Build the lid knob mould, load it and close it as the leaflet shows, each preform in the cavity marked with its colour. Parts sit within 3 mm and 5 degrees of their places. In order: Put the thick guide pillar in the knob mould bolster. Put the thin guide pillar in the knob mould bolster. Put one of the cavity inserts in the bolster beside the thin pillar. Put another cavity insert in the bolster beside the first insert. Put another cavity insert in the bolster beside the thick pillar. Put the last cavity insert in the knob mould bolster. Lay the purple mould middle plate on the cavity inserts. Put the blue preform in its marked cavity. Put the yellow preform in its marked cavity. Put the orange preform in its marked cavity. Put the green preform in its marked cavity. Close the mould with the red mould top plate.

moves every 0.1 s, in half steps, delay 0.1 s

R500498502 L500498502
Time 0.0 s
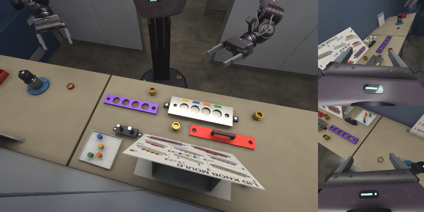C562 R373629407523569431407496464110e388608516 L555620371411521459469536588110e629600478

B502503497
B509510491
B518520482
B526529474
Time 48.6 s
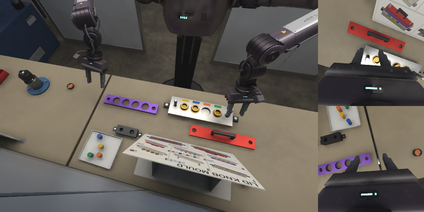C562 R417654367480586454409500541070e412589470 L581654318498592461400500505059e647568377

L558496413488534501500
L551498410490534501500e518532512
L539498405492532502500e498520492
L528500402496532501500
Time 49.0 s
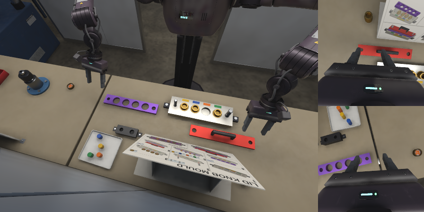C562 R417654367480586454409500541070e412589470 L592653300488589457404500526062e652573381

L507498399498534499500
L485500401500534500500
L468510407500532500500
L459524414499530498500
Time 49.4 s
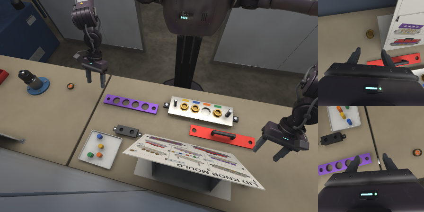C562 R417654367480586454409500541070e412589470 L594654277477589460413499550062e642573371

L464548433500526500500
L474568455498522501500
L488572476498516501500
L494562491498510501500
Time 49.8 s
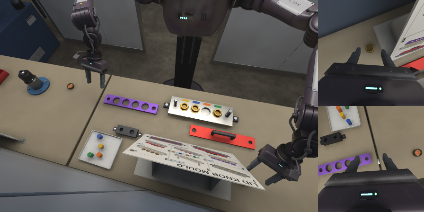C562 R417654366480586454409500541070e412589471 L587664261469589466425500567062e623580358

L498542501498504501500
L499524504498502501500
L499510504
hold
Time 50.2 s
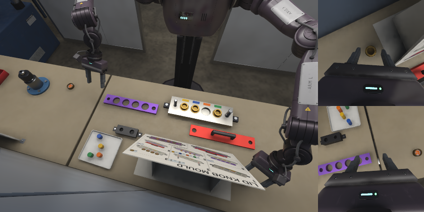C562 R417654367480586454409500541070e412589471 L586674260467588467429500571062e619586356

hold
hold
L501506502
L500514500
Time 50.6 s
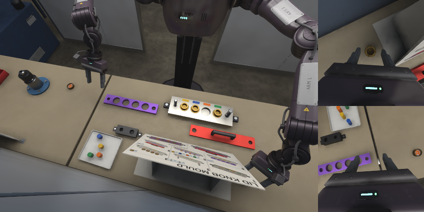C562 R417654367480586454409500541070e412589471 L586675260467588467429500571062e619587356

L500522500
L501528502
L501524504
L502512501501500502468
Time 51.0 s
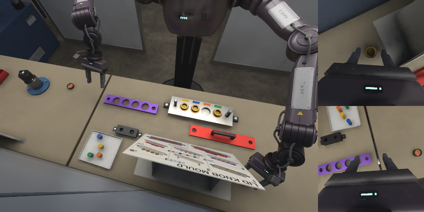C562 R417654367480586454409500541070e412589471 L585681259467588467429500571062e616591355

L501506504
L501504504
hold
L503498503
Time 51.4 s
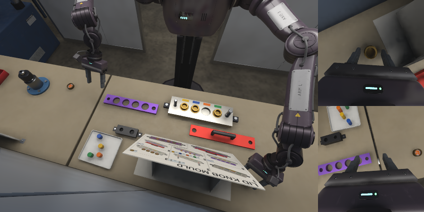C562 R417654367480586454409500541070e412589471 L585682259466588467429499571062e616592355

hold
hold
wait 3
L501498504500498500490
hold
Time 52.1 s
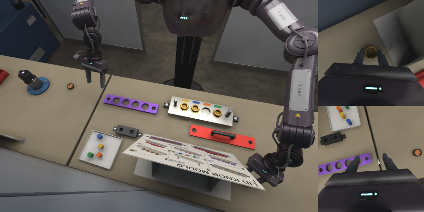C562 R417654367480586454409500541070e412589471 L585682259466588467429499571038e616592355

hold
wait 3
L503484505
L503470505
L504444509498498501500
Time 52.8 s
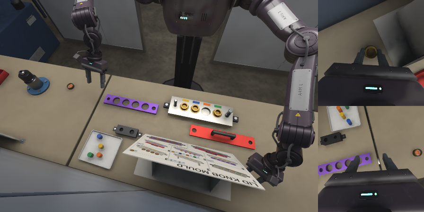C562 R417654367480586454409500541070e412589471 L585682260467589467429499570038e617591355

L508426525498496501500
L524422545498494501500
L533436570499492502500e582450547
L537460586499492502500
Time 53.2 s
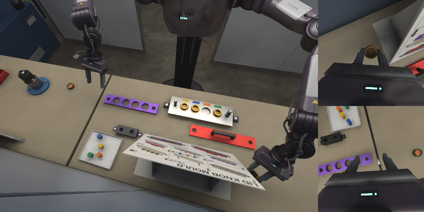C562 R417654367480586454409500541070e412589471 L589666267468588465426500567038e634578364

L535482594499490502500
L515494599499490504500
L493498601497490505500
L472498598499490502500
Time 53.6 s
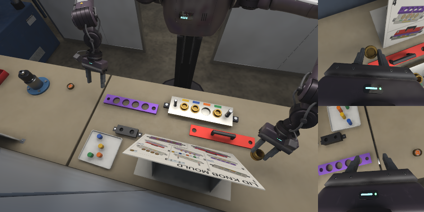C562 R417654367480586454409500540070e412589471 L594662285469587461422500562038e648577376

L457498596500490500500
L445496589500490500500
L437498585500490500500e501496502
L434500581502490499500e491490488
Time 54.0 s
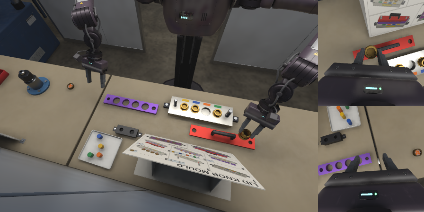C562 R417654367480586454409500541070e412589471 L585662306472586458417500555038e656579385

L431500578504492499500e475490469
L429502576504492499500e467488459
L431506576504490499500e456486451
L434512573504490499500
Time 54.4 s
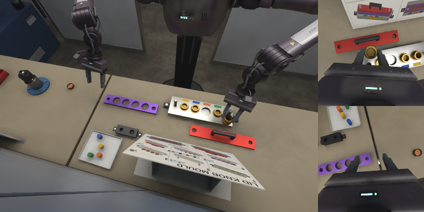C562 R417654367480586454409500541070e412589470 L570663323476587457413500549038e652577380

L439518568502492499500
L452524554502494499500
L468528537502494499500
L485524521
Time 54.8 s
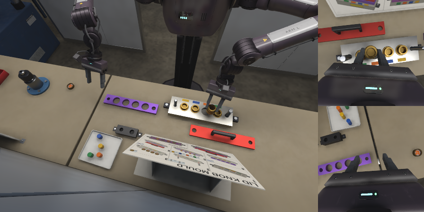C562 R417654367480586454409500541070e412589470 L556667337480588458410500543038e640576368

L496518509
hold
L502500501
hold
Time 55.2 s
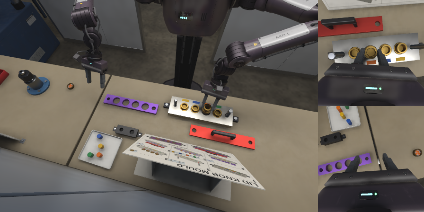C562 R417654367480586454409500541070e412589471 L554672340481589458409500542038e636578365

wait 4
L502498501
hold
hold
L502504501498498501500
L502510501
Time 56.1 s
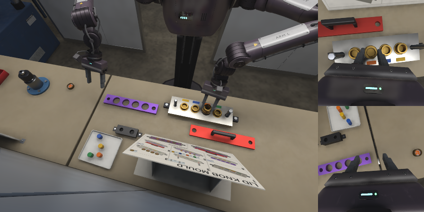C562 R417654367480586454409500541070e412589471 L554672339481588458409500542038e636578365

L502514501
L502514501
L502514501
L502514501
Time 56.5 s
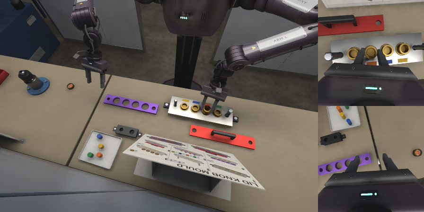C562 R417654367480586454409500541070e412589471 L554676339481588457409500541038e635580364

L502512501
L501508504499500502500
L501504504
hold
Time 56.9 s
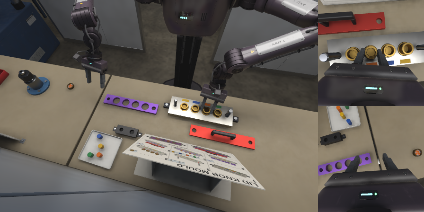C562 R417654367480586454409500541070e412589471 L554678339480588457409500541038e635582364

hold
L502500501500500500510
L502500501500500500507
hold
hold
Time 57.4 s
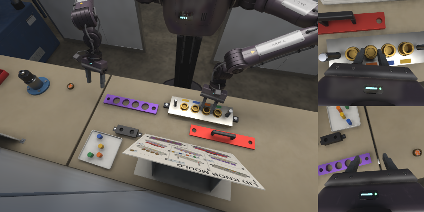C562 R417654367480586454409500541070e412589471 L554679339480588457409500541046e635582364

L502498501
R506500500500496500500 L502488501
R510500499500490500500 L502474501e498482499
R518502497502482499500 L511452501500496500500
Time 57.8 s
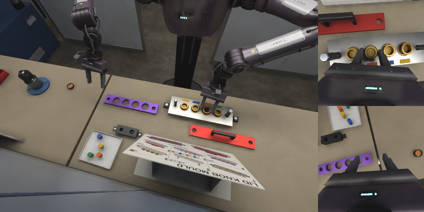C562 R417655366481586453408500538070e412589471 L554677339480588457409500541045e636581364

R525506493504476499512 L525434500500492500525
R529506492502470499500 L552434495500488500500
R533506491502466499500 L579444492500486500500
R535506493504464499500 L593458492498484501500
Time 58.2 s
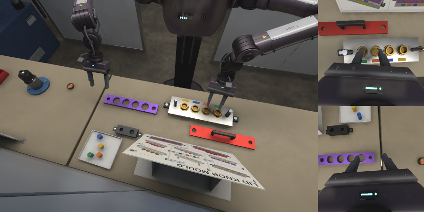C562 R422656365491587452402500519070e412589470 L562664338483588455406500535046e642575370

R537506492504464499500 L601470490498482501500e574512584
R533508491504466501500 L602480488498480501500e564518587
R531510492502466501500 L602486488498480501500
R533510493502464499500 L605490489500482500500
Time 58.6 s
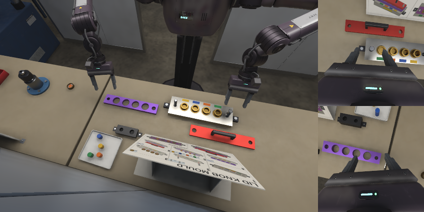C562 R430658362504589455400500492082e411588466 L584658336489587452402499521070e659578389

R533508493504464499500 L605490489499482498500
R531508492504466501500 L605492489498480499500
R531508492502466501500 L603494490498480501500
R531508494502466501500 L599494491500482500500
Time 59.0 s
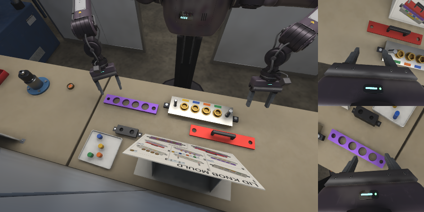C562 R437661360515590460406500465082e410588461 L607656333496587451400499507070e668588411

R531508494502466501500 L591492493499484498500
R530508494502464501500 L575494493498486499500
R530510494502464501500 L558496493498488501500e499518527
R530510494503466503500 L538496496500492500500
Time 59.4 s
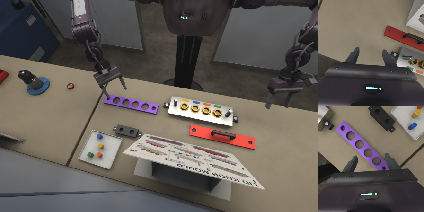C562 R444663359525591467419500441082e409587454 L626655331502587450400499495070e669593424

R530510494503466503500 L522496498
R528512495502466501500 L513498501499498498500
R528512495502466501500
R528512497503464503500e504492451
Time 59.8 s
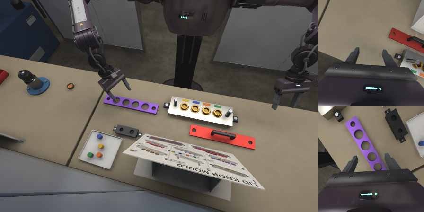C562 R450666357530592476438500422082e408586444 L631654330504587450400500492070e669595427

R528514497501464504500e502492452
R526514495501468504500e504494453
R522516496501470504500
R517514495501474502500
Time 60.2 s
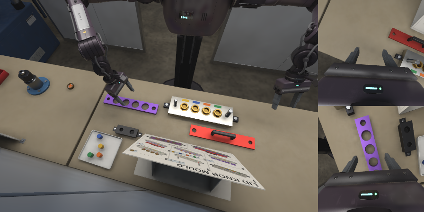C562 R456669356533593486461500408082e409585434 L631654330504586450400500492070e669595427

R513516501501480502500
R509512502501486502500
R504510501500492500500
hold
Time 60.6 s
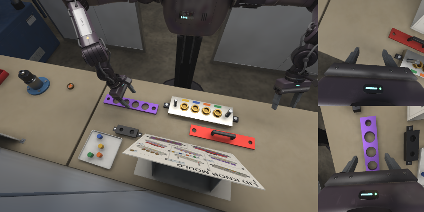C562 R459672355533594491474500403082e410585428 L631654330504587450400500492070e669595427

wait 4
L499498502
hold
hold
hold
R489510505
R481522507 L499500502
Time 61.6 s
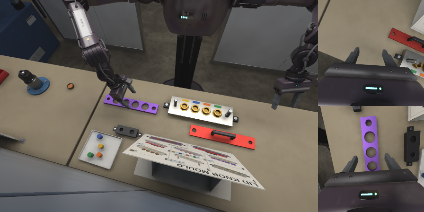C562 R459673355533594492475500403082e410585428 L630654330504586450400500492070e669595427

R483542506
R489556505 L499498502
R495548503499498502500
R497530503499500502466
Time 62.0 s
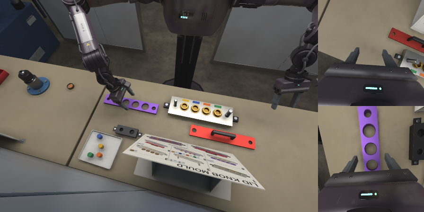C562 R456682356534594492475500403082e411588427 L630654330504586450400500492070e669595427

R501514502
R501504502
hold
hold
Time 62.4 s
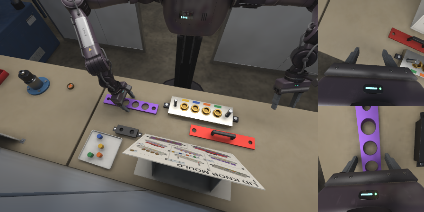C562 R455686356533594491475500403078e411589426 L630654330504586450400500492070e669595427

hold
hold
hold
hold
R501488502
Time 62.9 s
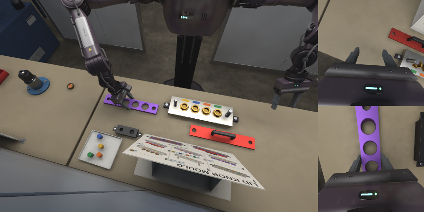C562 R455686356533594491475500403056e411589426 L630654330504586450400500492070e669595427

R501472502
R506444498
R515420496
R532412490e504472491
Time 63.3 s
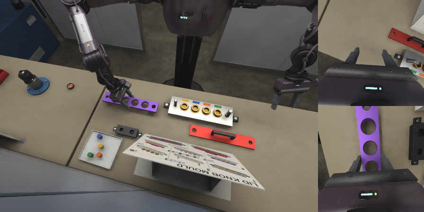C562 R456678355532594491475500403056e410588428 L630654330504587450400500492070e669595427

R551416481
R571434469
R586456463499498498500
R591476462
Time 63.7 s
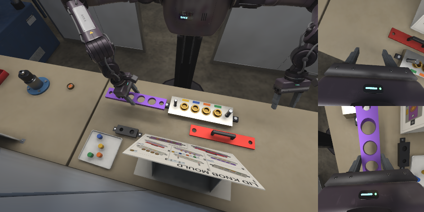C562 R469663350532594491475500403056e412583423 L630654330504586450400500492070e669595427

R594488463
R597494469
R599496474e545496428
R598496481e554494430
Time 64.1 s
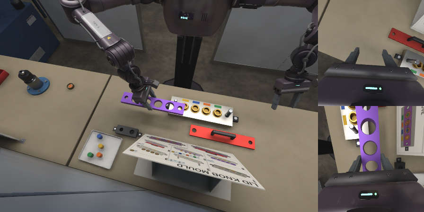C562 R491661342533594492475500403056e420582406 L630655330504587450400500492070e669596427

R600496486 Le501498496
R602496494
R599496501
R600492505
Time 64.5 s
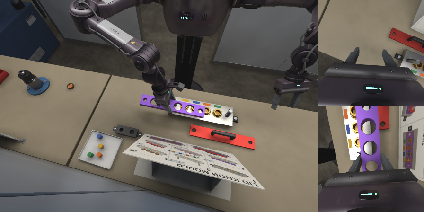C562 R514661339533594492475500403056e432582392 L630655330504587450400500492070e669596427

R600496511
R597496514e571498457
R588498512 Le500496494
R573498512
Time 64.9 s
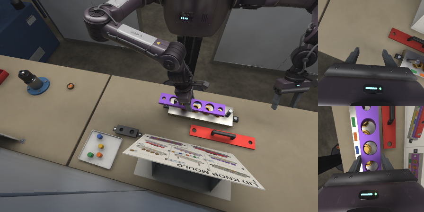C562 R536661340532594491475500403056e446582381 L630655330504587450400500492070e669596427

R556498508
R533502508
R518500506
R507498504
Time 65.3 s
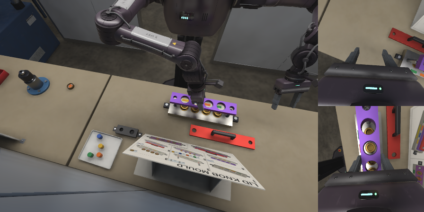C562 R547662342533594491475500403056e456583376 L631655330504587450400500492070e669596427

hold
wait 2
R497500503
R497506503
R497508503
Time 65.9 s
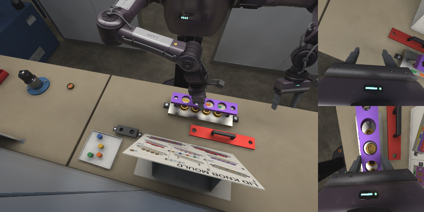C562 R548663342533594491475500403056e457583376 L630655330504587450400500492070e669596427

R497508503
R499510502
R499512502
R499520502
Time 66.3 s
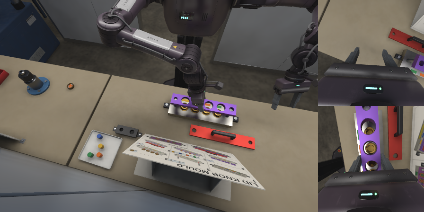C562 R548666342533594491475500403056e458585376 L630655330504587450400500492070e669596427

R497526503
R497526503
R497522503
R497516503
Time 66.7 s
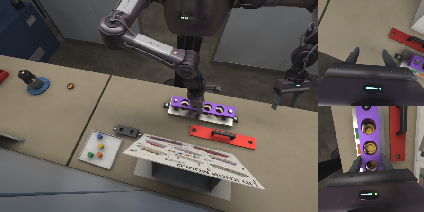C562 R548672342533594491475500403056e458588375 L630655330504587450400500492070e669596427

R499512502
R499512502
R499512502
R499510502
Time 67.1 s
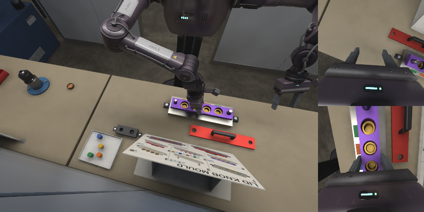C562 R548676342533594491475500403056e459590375 L630655330504587450400500492070e669596427

R497506505
R497502505
hold
R499496502
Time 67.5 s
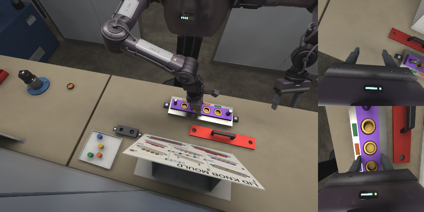C562 R548679342533594491475500403056e459591375 L630655330504587450400500492070e669596427

hold
R499498502500500500512
hold
hold
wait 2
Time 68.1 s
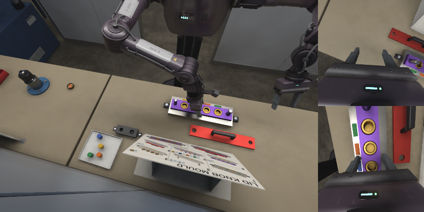C562 R548678342533594491476500403068e459591375 L630655330504586450400500492070e669596427

R499488502
R494474502
R470468495500510500500
R445468487499524498500
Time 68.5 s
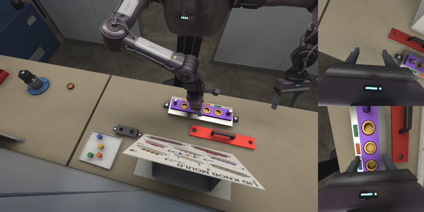C562 R547675341533594491475500403068e459590375 L631655330504587450400500492070e669596427

R423474481499532498500
R410484478500534500475
R409490474499536498500
R409492476499536498500
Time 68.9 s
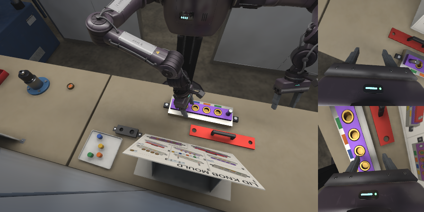C562 R529670337530594483452500412068e446588381 L630654330504586450400500492070e669596427

R407494477499536498500
R407496477498536499500
R407498477498536501500
R407498477500536500500
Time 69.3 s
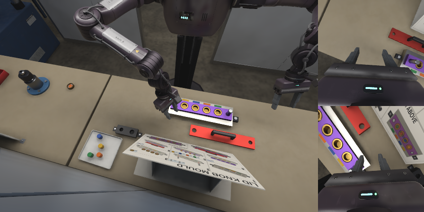C562 R509669331526593474429500430043e433588390 L630655330504586450400500492070e669596427

R407498477500536500500
R406498479498536501500
R406498479498536501500
R405498477500538500500e481496523
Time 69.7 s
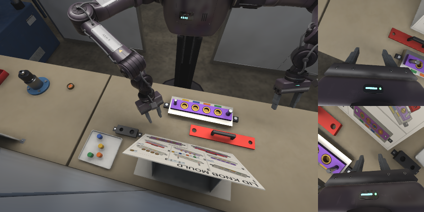C562 R488669325517593468412500452043e425589398 L630655330504587450400500492070e669596427

R405498477500538500500e485492521
R408500479500536500500
R406502479502536499500
R406502479502536501500
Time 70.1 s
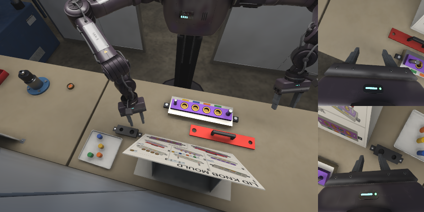C562 R464670319507593465402501483043e421588405 L630655330504587450400500492070e669595427

R406500479502536501500
R406502481502536499500
R406504481500536500500
R406506481501536502500
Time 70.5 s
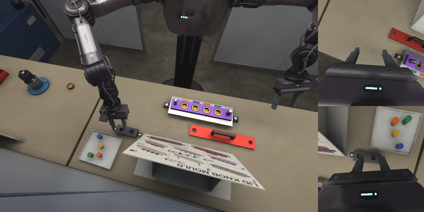C562 R446670315498594466400501507043e420588406 L630655330504587450400500492070e669595427

R411506482502534501500
R419508482502532499500
R432512487500528500500
R448514491500522500500
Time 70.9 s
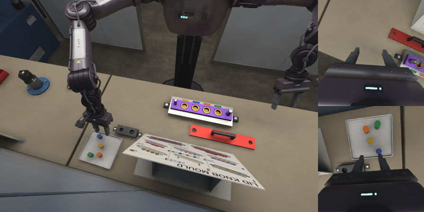C562 R427672310490594469405500533043e421589404 L630654330504586450400500492070e669595427

R466514495498514501500
R483512498499508502500
R492506502
hold
